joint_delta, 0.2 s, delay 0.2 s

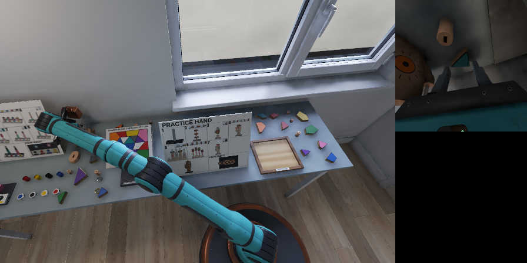R joints -38 55 36 -25 81 73, 977 610 33, 37 -23 -90, 54 84 0, 52. Camera 140 298 898, 51 -26 -82, -45 -89 1

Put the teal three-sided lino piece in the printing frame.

R500501507497498512500
